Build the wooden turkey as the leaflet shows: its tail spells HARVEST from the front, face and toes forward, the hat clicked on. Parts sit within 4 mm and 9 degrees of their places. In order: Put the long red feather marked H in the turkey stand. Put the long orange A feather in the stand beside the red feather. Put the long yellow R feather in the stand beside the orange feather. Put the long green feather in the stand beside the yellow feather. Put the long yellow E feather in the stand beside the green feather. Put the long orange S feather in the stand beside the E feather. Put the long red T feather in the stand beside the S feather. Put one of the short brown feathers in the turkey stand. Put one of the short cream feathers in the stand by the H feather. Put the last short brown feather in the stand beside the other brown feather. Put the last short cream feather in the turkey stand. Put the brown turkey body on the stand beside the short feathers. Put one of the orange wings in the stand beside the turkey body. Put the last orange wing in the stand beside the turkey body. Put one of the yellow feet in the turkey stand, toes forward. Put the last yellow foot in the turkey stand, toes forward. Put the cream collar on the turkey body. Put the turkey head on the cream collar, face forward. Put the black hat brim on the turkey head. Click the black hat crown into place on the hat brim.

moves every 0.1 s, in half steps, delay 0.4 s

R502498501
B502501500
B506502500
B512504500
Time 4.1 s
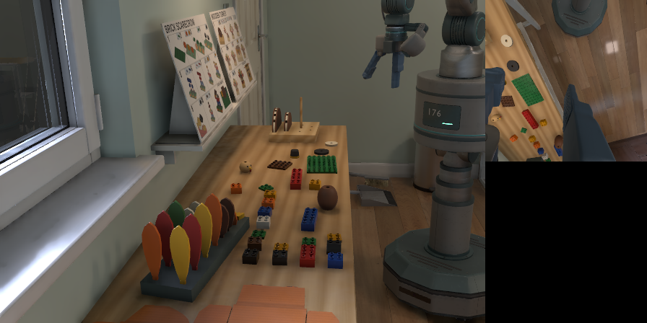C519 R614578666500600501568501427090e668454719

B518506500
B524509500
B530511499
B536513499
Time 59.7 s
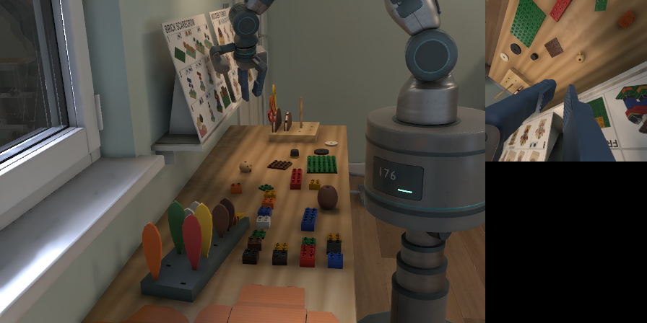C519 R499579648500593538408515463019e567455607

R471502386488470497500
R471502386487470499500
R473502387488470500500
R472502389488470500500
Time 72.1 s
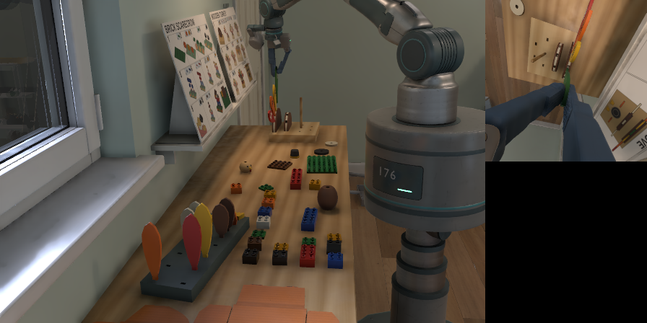C519 R530581764504598517402501521005e573495672

R501504498
R501510498
R499508497
hold
hold
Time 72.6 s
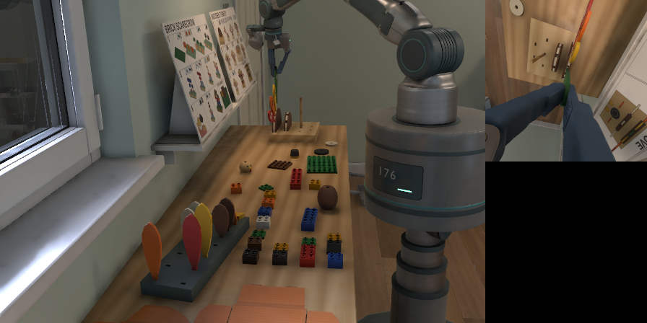C519 R529581764504598517402501521005e573495672

R502498497
hold
R501502498
R501508498
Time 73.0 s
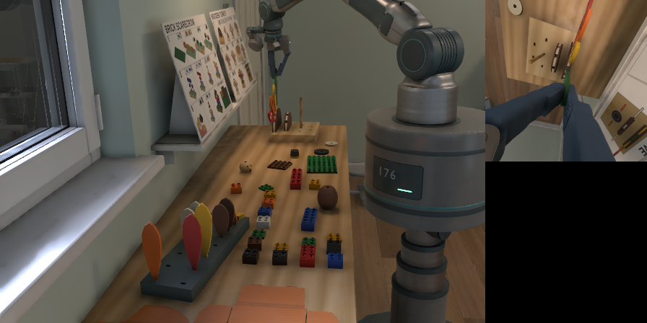C519 R529583764504598517402501521005e573495672

R502512497
R502514497
R501514498502500501500
R501518498
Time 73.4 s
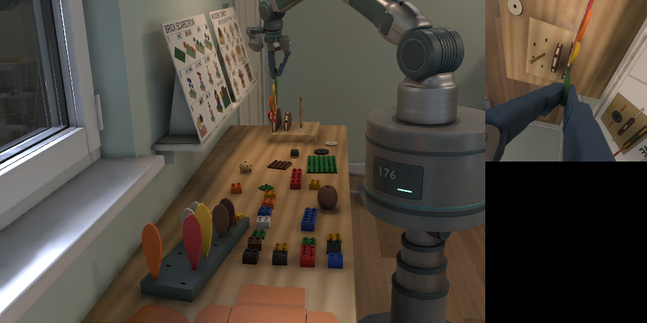C519 R529583764504598517402500521005e572496673

R501520498
R500520496
R499516497
R501512498
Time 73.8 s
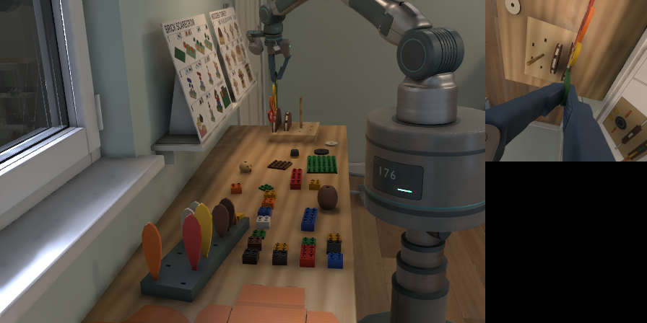C519 R529587764504598518402500521005e572497673

R501506498
hold
hold
R502496497500500500510
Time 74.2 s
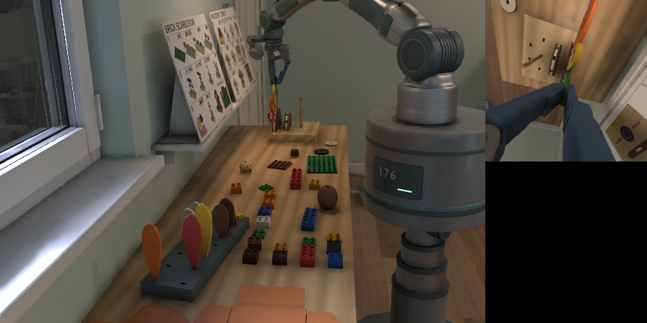C519 R529591764504598518402500521005e572498674

R502496497500500500509
hold
R501498498
hold
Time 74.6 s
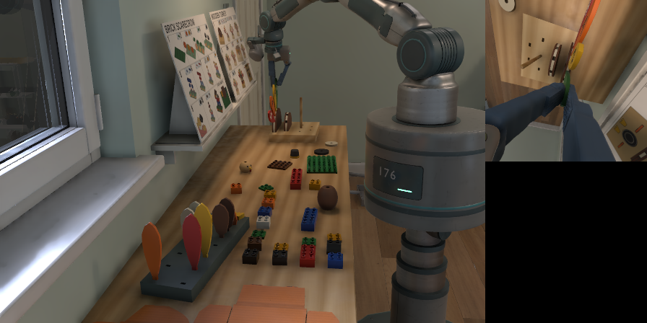C519 R529592764504598518402500521005e572498674

hold
hold
R497490498
R493482496
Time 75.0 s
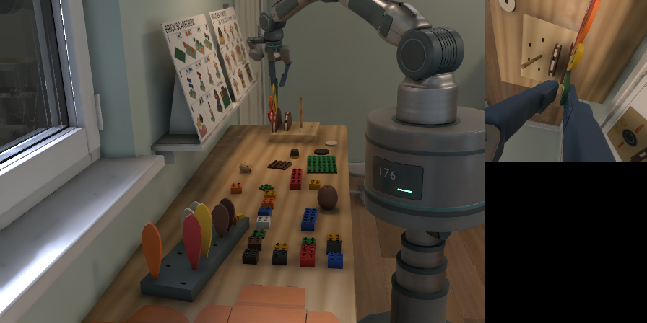C519 R529592764504598518402500521015e572498674

R494470494
R498462492
R499456490
R499458486
R496470472
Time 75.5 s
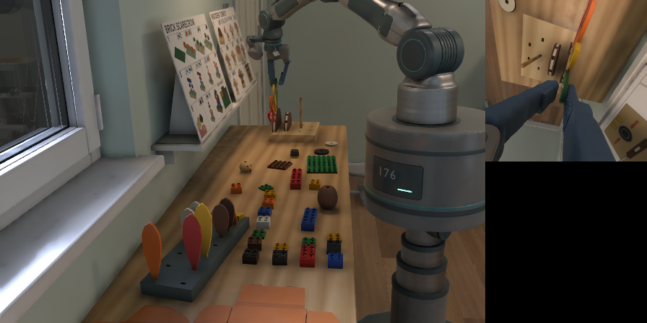C519 R528589764504598518402500521015e572497673

R494480456
R489488430
R486492412
R484496396
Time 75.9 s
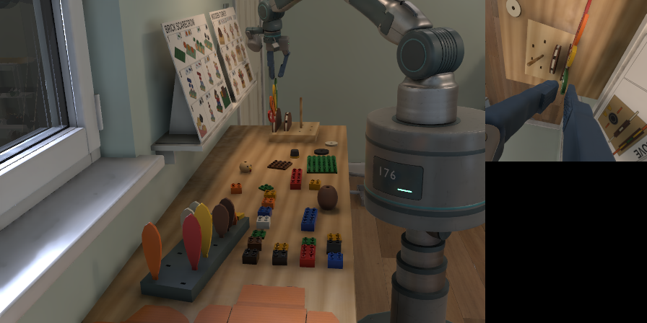C519 R528582761504598518402500521015e572492670

R484498389
R483500386
R483502386
R483502386
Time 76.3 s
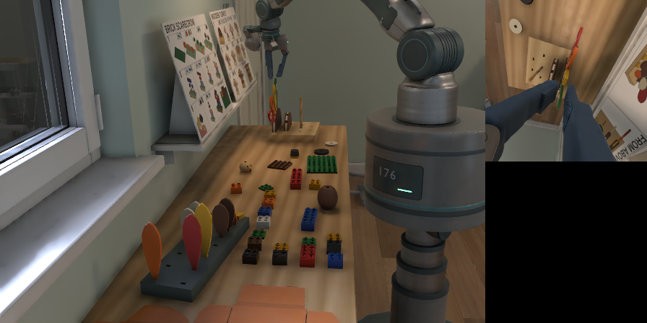C519 R525580744504598518402500521015e572479660

R483502386
R483504386497498501500
R484506389499496502500
R484504389498490503500
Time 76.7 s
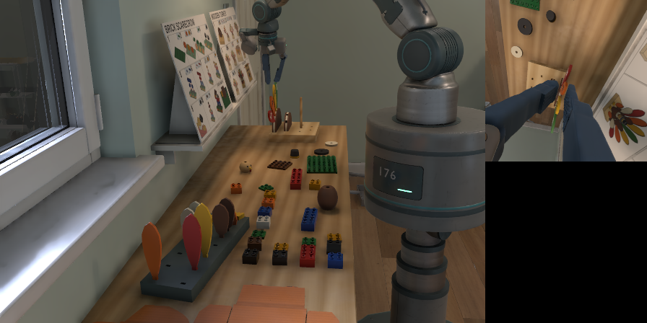C519 R521581721504598519402500521015e572468647

R482504388500484504504
R482504388499478506500
R482506388499476506500
R481506390500474507500
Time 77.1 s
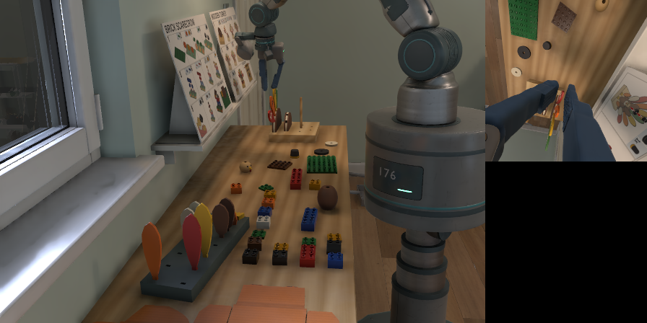C519 R517583697502598519402498517015e572461635

R481506390502474508500
R482506388502474508500
R482506388500476507500
R481506390502476508500
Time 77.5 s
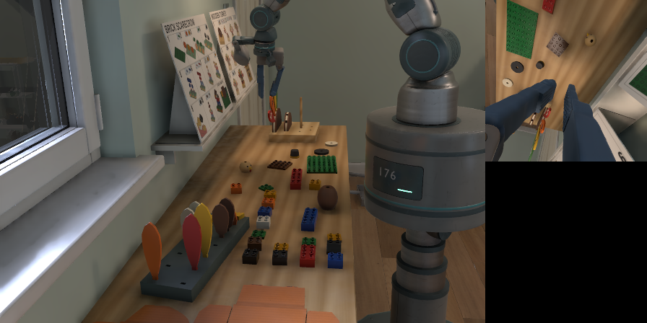C519 R513584674494598519400494501019e574455623

R481506390502474508500
R482504388503474507500
R482506388503474507500
R482508388505476508500
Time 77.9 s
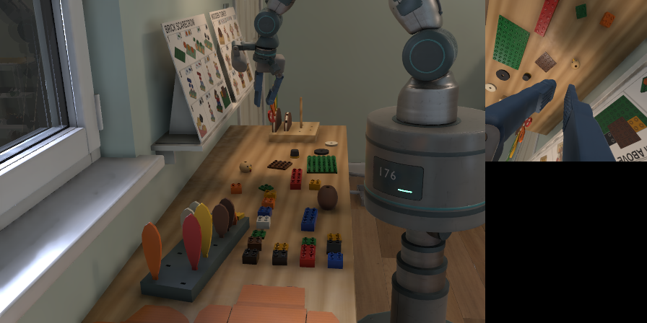C519 R508586651486597520402489483019e575452613

R481506390505476508500
R479506389505476508500
R482508388506474509500
R482508388507474507500
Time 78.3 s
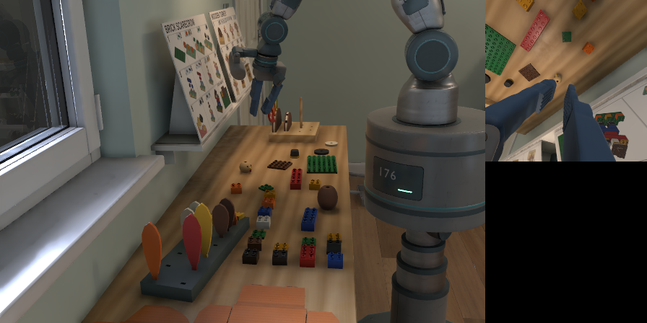C519 R504588627477595520408486465019e575450603

R481508390507476507500
R479508389507476507500
R479508389507476507500
R479506389509476508500
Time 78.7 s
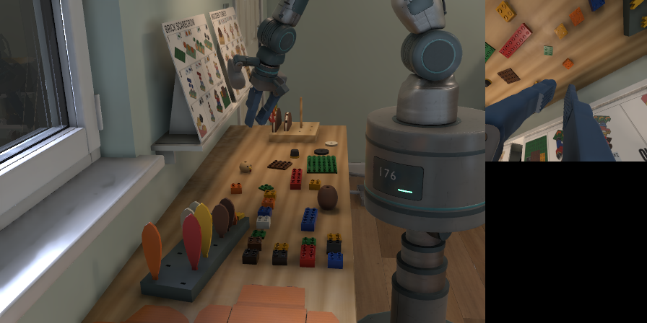C519 R500589604469593521416484448019e574451592

R481506390509476508500
R481506390509478508500
R479506389510478506500
R479508389510478506500
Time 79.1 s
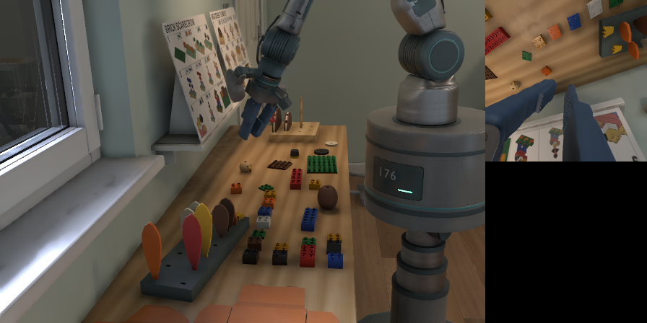C519 R495591581461590521427484433019e570453581

R481508390512476507500
R480508391512476507500
R480508391512478507500
R478508390512478507500
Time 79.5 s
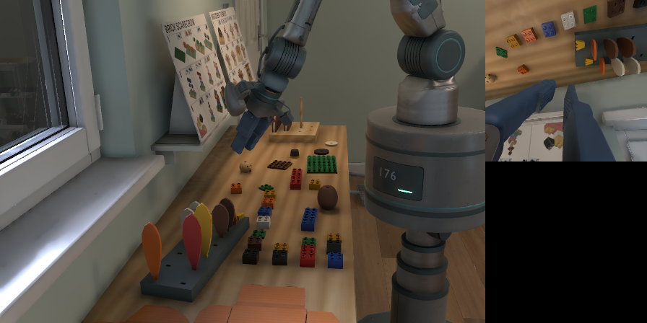C519 R490593557454586521439487422019e567458568

R478508390512478507500
R477510392513480506500
R479510396513482506500
R480510406509486505500
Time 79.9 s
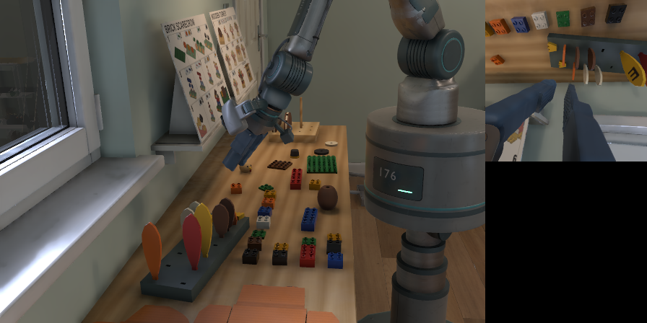C519 R486596534446581522453493412019e565465554

R481510420504490505500
R481510439502494504500
R484510453
R489510472
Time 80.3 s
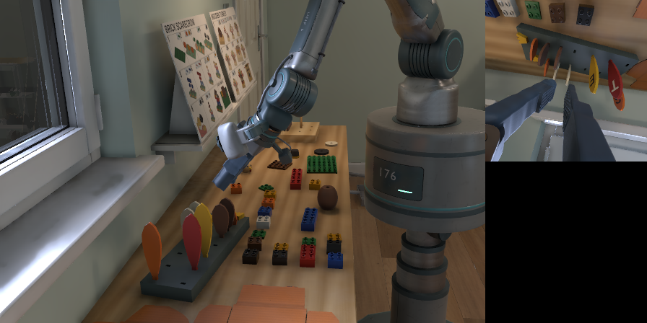C519 R481598512441577522465500406019e563475541

R493508484
R497502493
R498498499
hold
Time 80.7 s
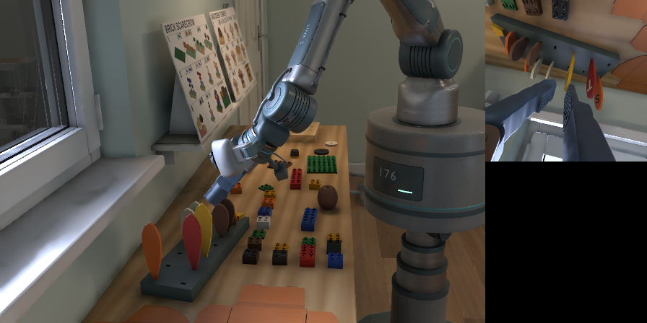C519 R478601502439576522467501406019e562482535

hold
hold
hold
R502498504
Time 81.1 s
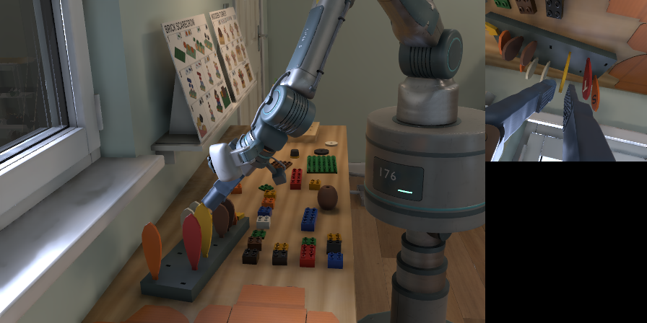C519 R477602501439576521467500405019e561483534

R501498506
hold
R501496503
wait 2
R496504502
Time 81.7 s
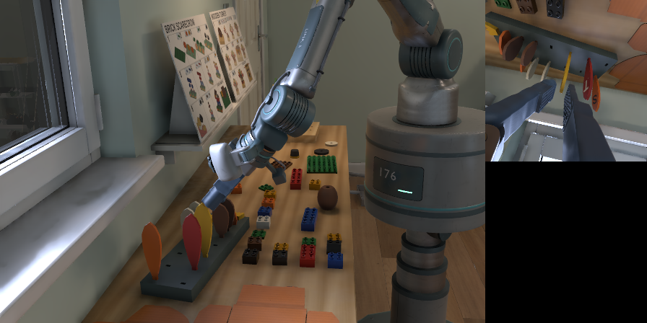C519 R477602501439576521467500405019e561482534

R491510504
R484520507
R478526510
R477530514
R482526515
R488516512500500500500
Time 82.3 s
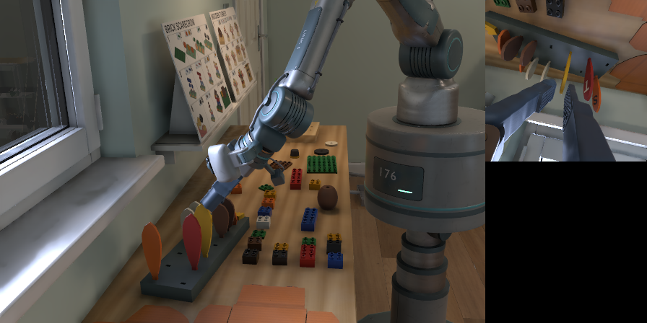C519 R475603501439576521467500405019e560484534

R494508510
hold
hold
R502498501
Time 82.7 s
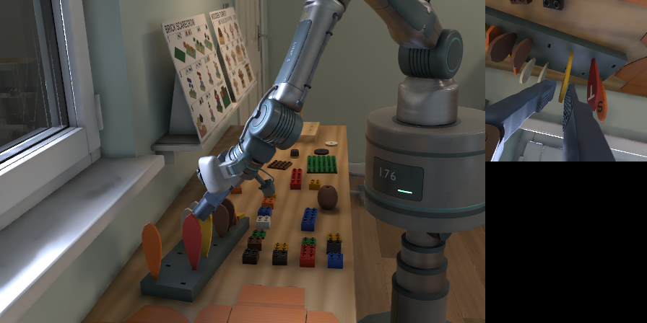C519 R471610504439576521467500406019e556489534

hold
R502498501500500500481
hold
hold
hold
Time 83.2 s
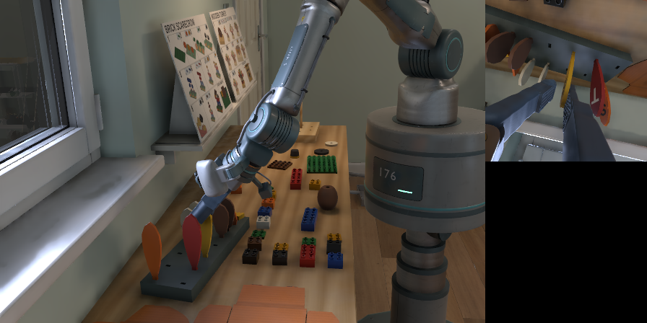C519 R470610504439576521467501406019e555489534

hold
hold
hold
hold
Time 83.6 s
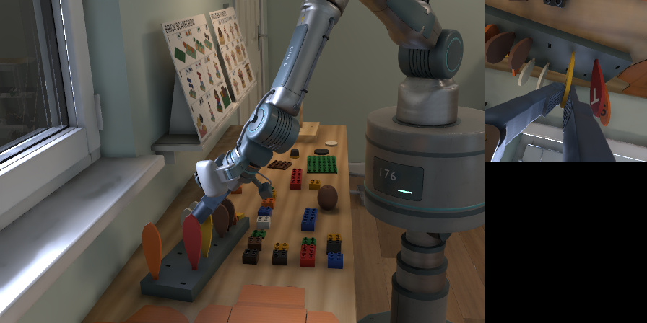C519 R470610504439576522467501405005e555489534

R501488503
R501478503
R501464503
R502454501
R502440501
R503430502
R505426508
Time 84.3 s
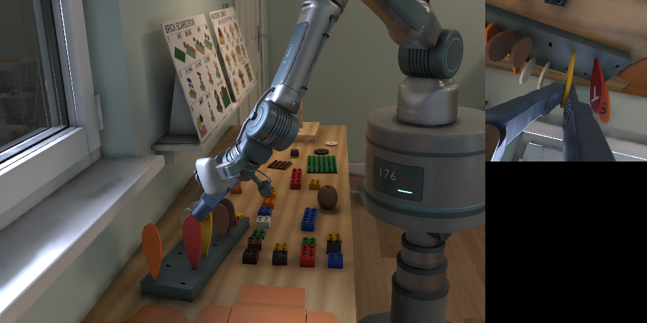C519 R470608505439577521467501405005e556487535

R506428518
R509432536
R514438553
R522446572
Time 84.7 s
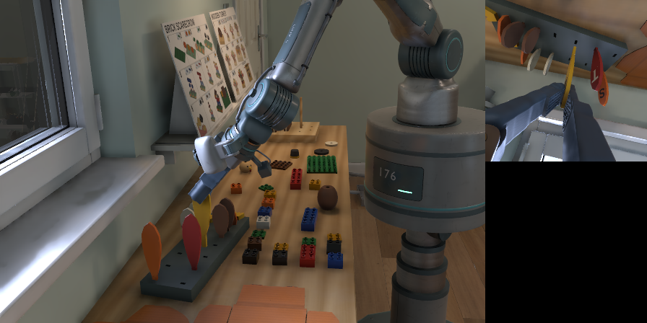C519 R470595505439576521467500405005e561479539

R525454586
R526462598
R529470605501504498500
R532476609497508498500
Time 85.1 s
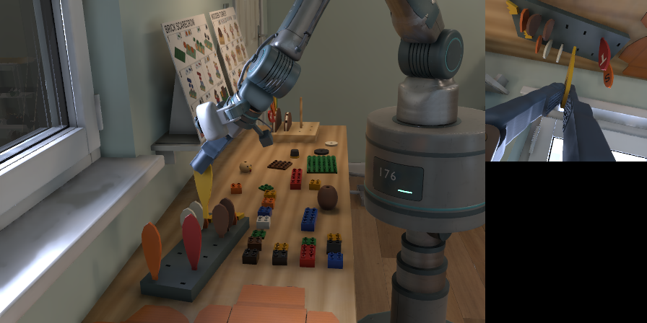C519 R472582513439576521468500405005e566468548

R532480609495510497500
R532486609493514496500
R534490610493518493500
R534492610490522494500
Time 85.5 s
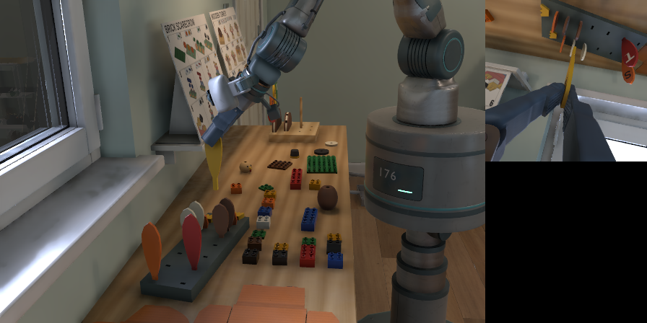C519 R478575533439577521467500406005e573457562

R534492610488524493500
R534494610488524493500
R534496610491522492500
R535498611493522493500
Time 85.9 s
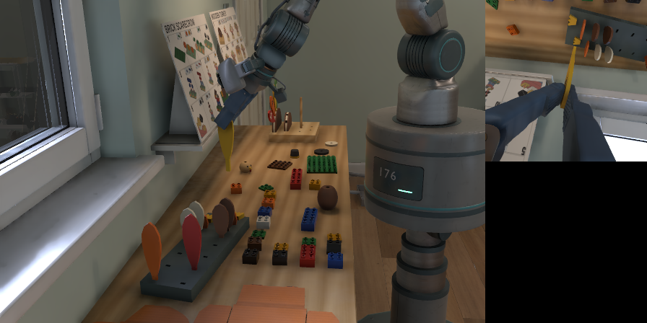C519 R484573556444580523457496410005e579451574

R534500610491524495500
R534500610491524495500
R534500610493524493500
R534502610494524494500
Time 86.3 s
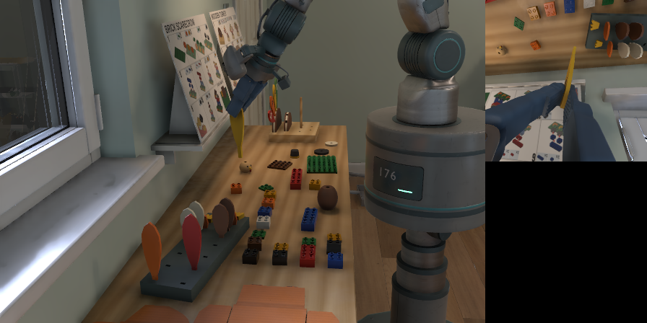C519 R491572579452585524443491419005e584447584

R536502609494526494500
R536502609494526494500
R534502610496524495500
R534504610497524493500
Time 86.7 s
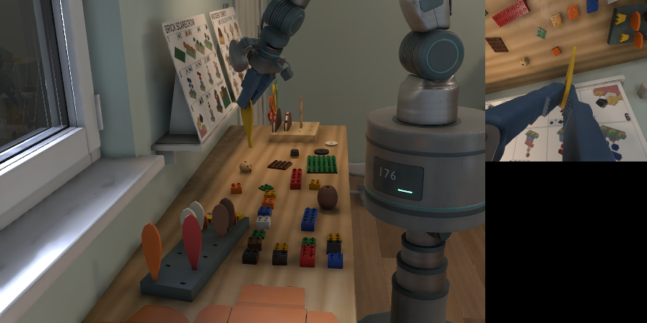C519 R497573602460588525429488430005e587445592

R534504610497524493500
R534504610497526493500
R534504610498526496500
R534504610499526494500
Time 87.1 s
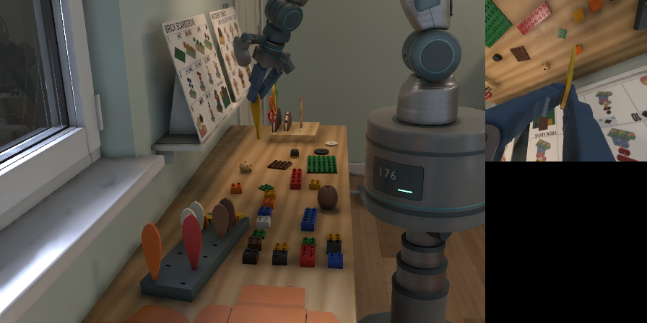C519 R504574625468591527418488444005e588445599

R534504610499524494500
R534506610499524494500
R534506610499526494500
R534506610501526494500
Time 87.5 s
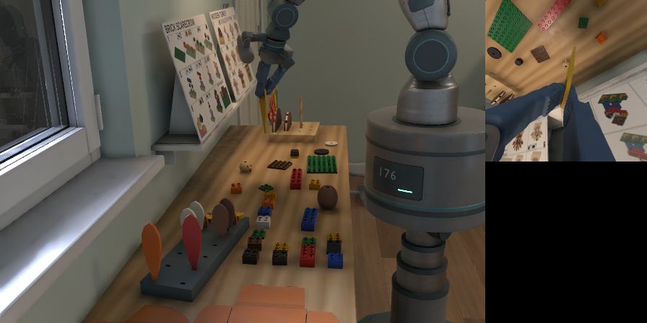C519 R511576648477593529409489460005e586447607

R533504611501526494500
R533504611500526496500
R533504611502526497500
R532504609503524495500
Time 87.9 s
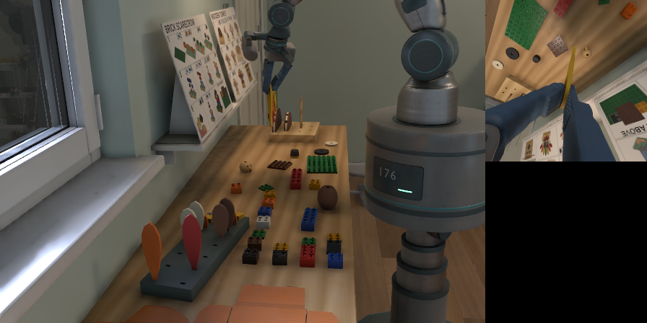C519 R518578671486594530403492478005e583450617

R532504609503524495500
R531504610503526495500
R530504612505526496500
R528504611505522496500
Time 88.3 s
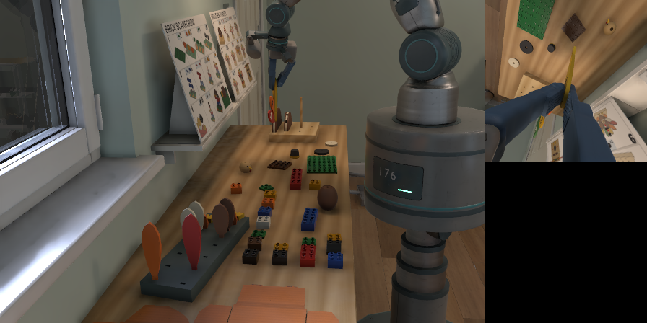C519 R524579694494595531400495496005e580454629

R528504611505516496500
R528504611504510498500
R526504610503506499500
R524504611
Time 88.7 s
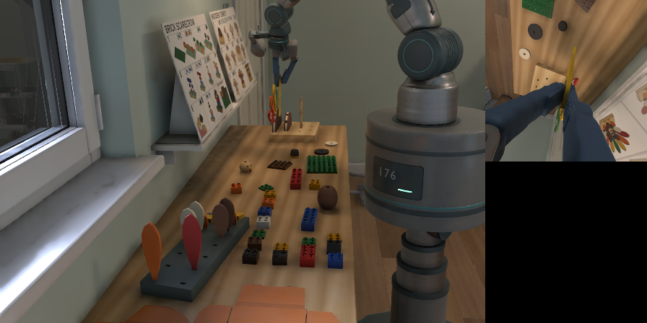C519 R531580717503595532401499514005e578462641

R524504611
R522502610
R520502609
R514500603
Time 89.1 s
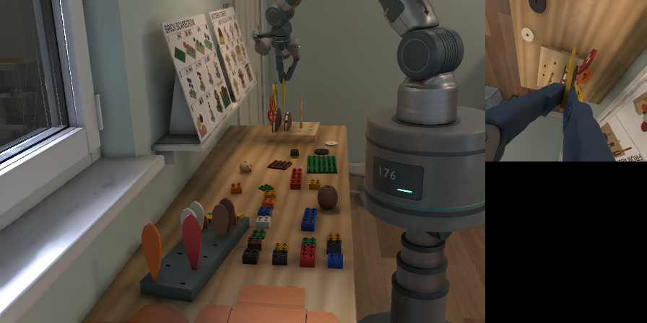C519 R536582740507594533402500521005e577471654

R511500593
R504496578
R497494562
R479490546
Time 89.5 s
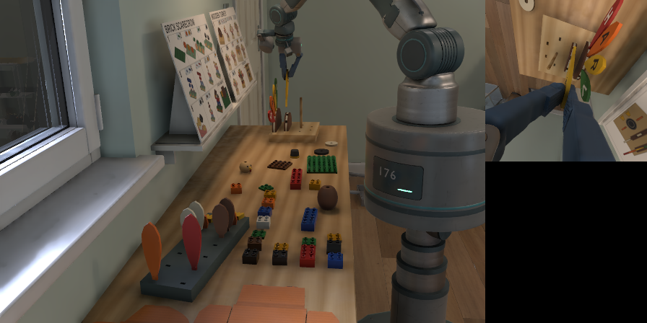C519 R541583764507594533402500521005e578484668

R467488531503500499500
R473492514
hold
R499496497
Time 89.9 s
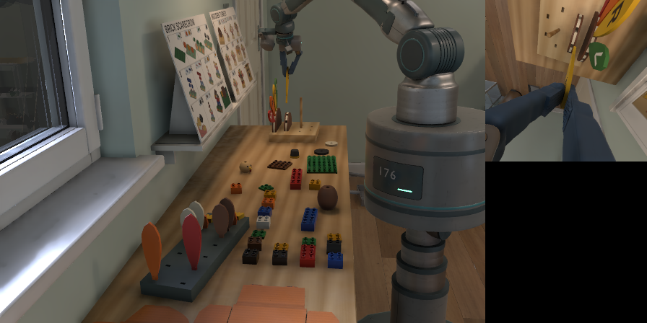C519 R541583779507594533402500521005e577498676

hold
hold
hold
hold
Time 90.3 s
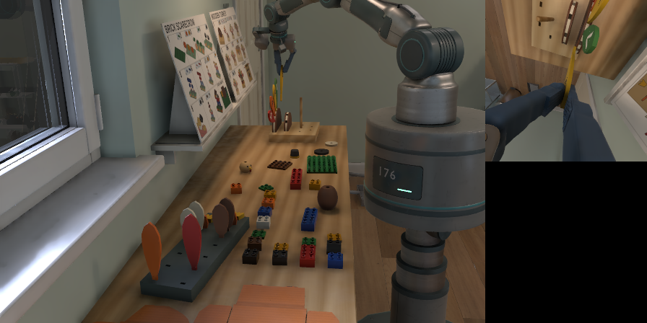C519 R537582783508594534402500521005e575502677

R501496494
R501496491
hold
hold
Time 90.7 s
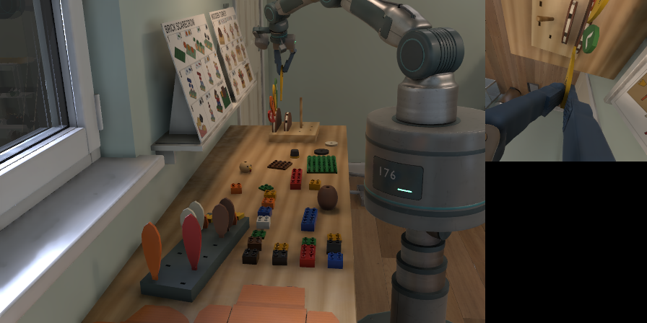C519 R537582783508594534402500521005e575502677

hold
R489506498
R479514499
R480518497
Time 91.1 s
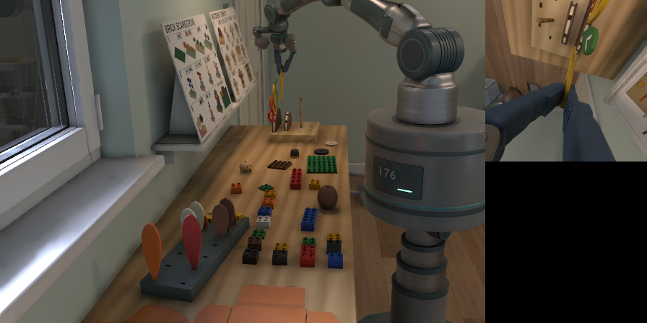C519 R537581782507594534402500521005e575501677

R491514495
R499506494
hold
hold
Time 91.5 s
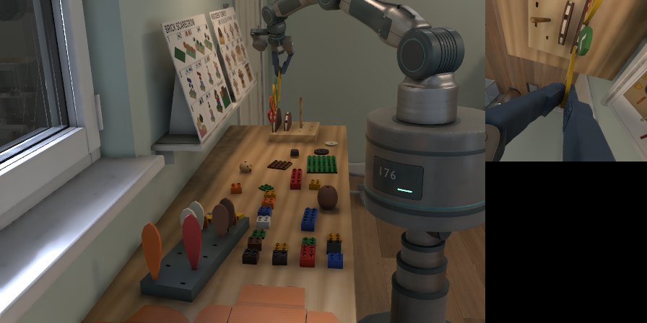C519 R534584782508594534402500521005e573505678

R500502496
R500506493
R499510490
R499512490
R499514490
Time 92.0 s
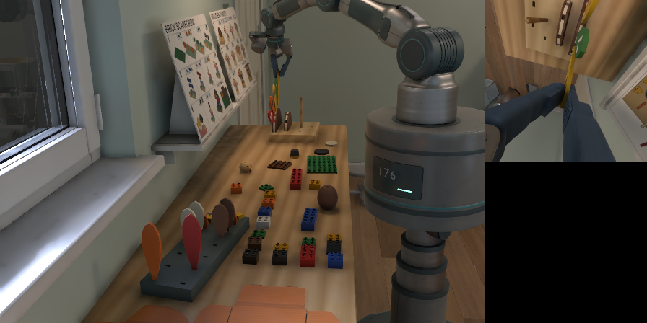C519 R533586782508594534402500521005e573505678

R499516490
R500520488
R498520487
R500516488
